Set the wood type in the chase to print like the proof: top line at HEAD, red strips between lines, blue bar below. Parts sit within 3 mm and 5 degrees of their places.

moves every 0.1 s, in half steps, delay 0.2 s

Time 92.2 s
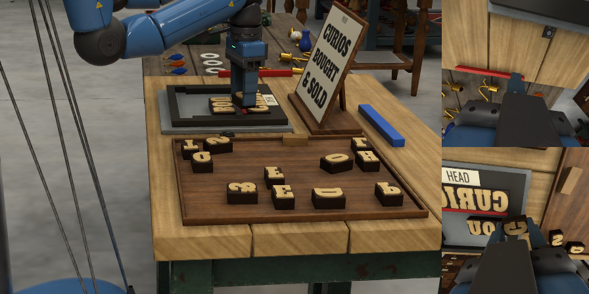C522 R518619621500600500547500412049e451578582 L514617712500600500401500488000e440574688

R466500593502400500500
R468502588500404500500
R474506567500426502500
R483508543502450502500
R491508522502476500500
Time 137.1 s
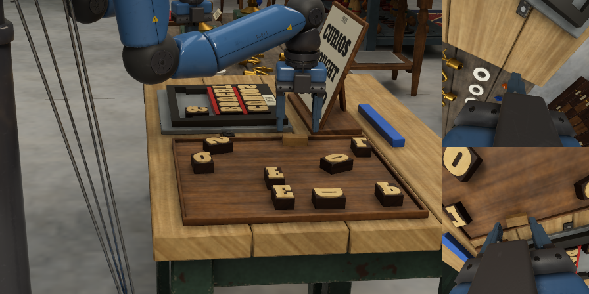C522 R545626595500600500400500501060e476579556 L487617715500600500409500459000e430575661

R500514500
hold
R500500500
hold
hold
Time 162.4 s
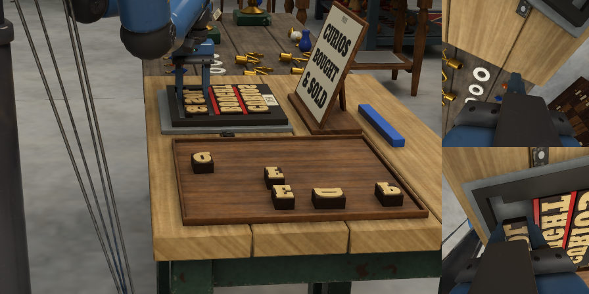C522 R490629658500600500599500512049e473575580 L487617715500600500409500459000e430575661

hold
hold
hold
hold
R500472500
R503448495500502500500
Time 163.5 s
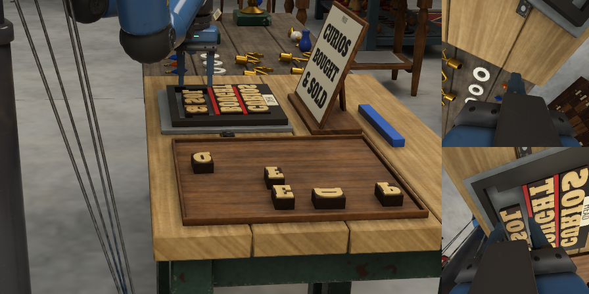C522 R493620652500600500600500497054e473576575 L487617715500600500409500459000e430576661

R555500378498584500500
R553500380498584500500
R553502380498584500503
R555502380498584500500
R555500378498584498500
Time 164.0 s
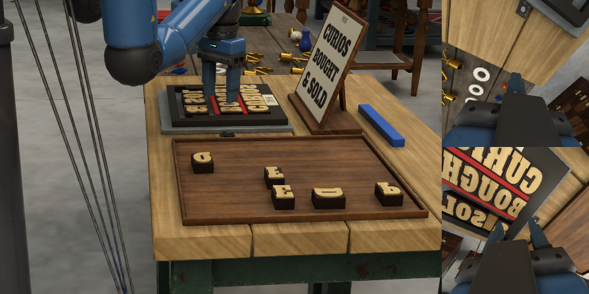C522 R508619619500600501570501429054e468580553 L487617715500600500409500459000e430575661

R555500378498584498500
R557502377498582498500
R557502379498582500500
R555500380498584500500
R555502378498584498500
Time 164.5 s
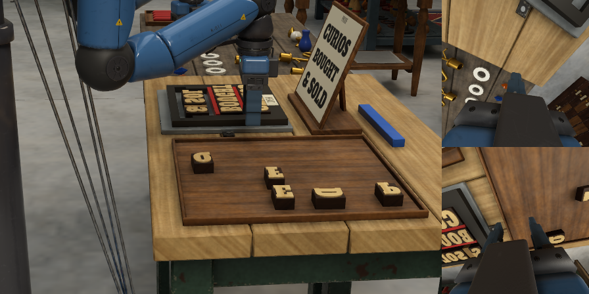C522 R523619586500600501497501400057e457579545 L487617715500600500409500459000e430575661

R557502377498584498500
R557500377498584498500
R557502377498584500503
R557504375498584500500
R555508380496580501500
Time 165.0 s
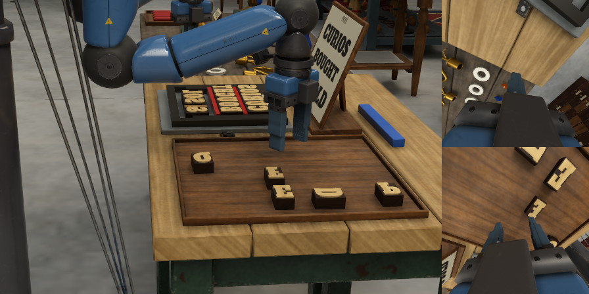C522 R539619553500600501426501433057e461580551 L487617715500600500409500459000e430576661

R542512408496562501500
R529516441498540498500
R515512469498520498500
hold
R500500500
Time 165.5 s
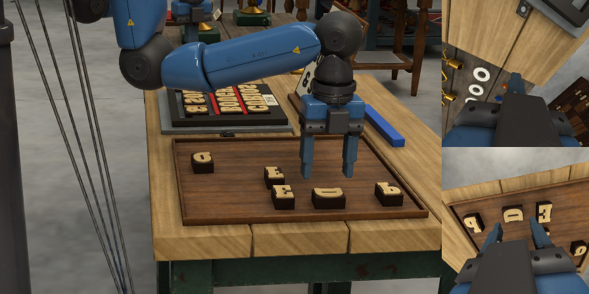C522 R551622526500600500401500490060e476579548 L487617715500600500409500459000e430576661

R500502500500500500500
hold
hold
R502516500
R500532500
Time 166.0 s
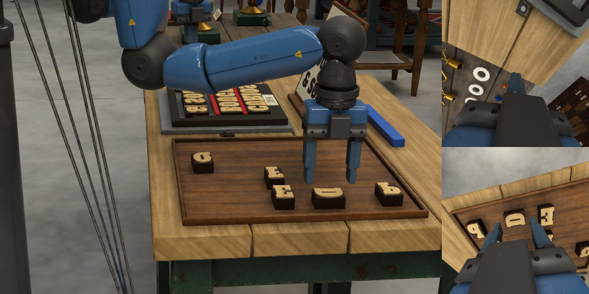C522 R552622525500600500400500493060e477579547 L487617715500600500409500459000e430576661

R498536500500502500500
R500532500500502498482
R500520500
R500508500500500500500
hold
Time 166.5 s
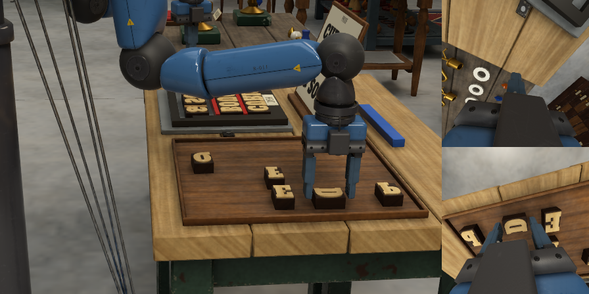C522 R552630525500600500400500494060e476579548 L487617715500600500409500459000e430575661

hold
hold
hold
R500472500500500500490
R497446505500496500500
R490446524500484500500
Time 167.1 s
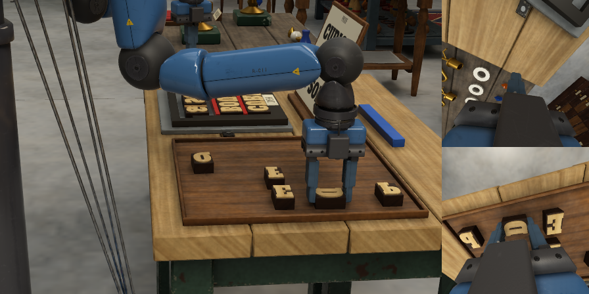C522 R552630525500600500400500494049e476579548 L487617715500600500409500459000e430575661

R476460553500468502500
R463476583500446502500
R455488607500430500500
R450496616502426500500
R448500618502426502500
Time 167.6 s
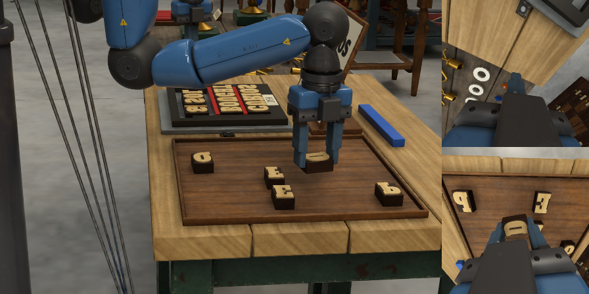C522 R546619539500600499408500462049e471580550 L487617715500600500409500459000e430576661

R448500618502424502500
R448500616502424500500
R450500616502424500500
R450502618502424502500
R449500620502424502500
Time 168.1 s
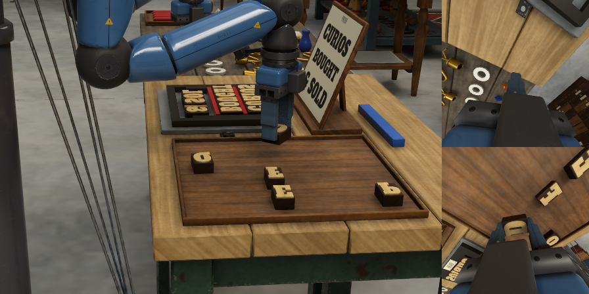C522 R531619571501600499456499410049e457579548 L487617715500600500409500459000e430575661

R449500620502424502500
R450500618502424502500
R450500618502424502500
R451500620502424500500
R449500620500426500500
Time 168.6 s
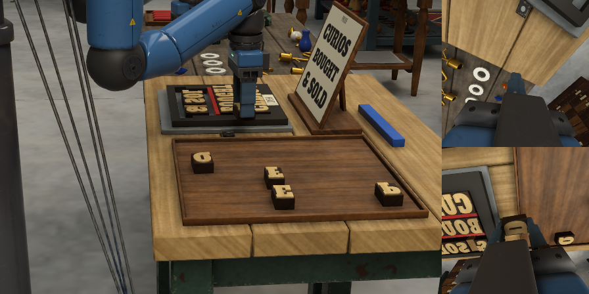C522 R517619604500600500528500404049e462580547 L487617715500600500409500459000e430575661

R449500620500424502500
R451500620502424502500
R451498620502424502500
R449498620502424502500
R449500620502424502500
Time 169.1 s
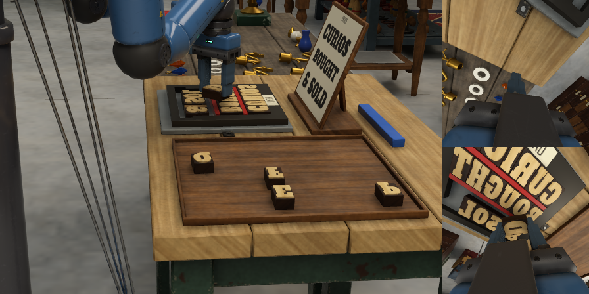C522 R502619636500600500585499447049e472579562 L487617715500600500409500459000e430576661

R452502615500428500500
R462506589502444500500
R475506559502462500500
R491504530502482502500
R497502509
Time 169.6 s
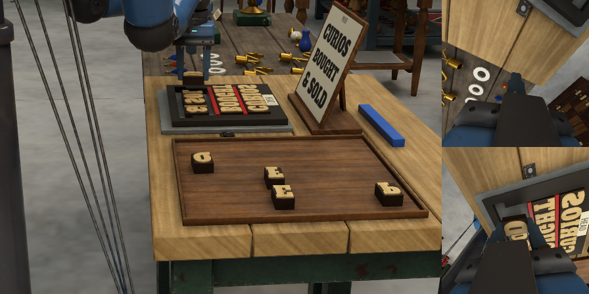C522 R490620664500600500600500507049e474573585 L487617715500600500409500459000e430575661

R500502500500500500500
hold
hold
hold
R502512500
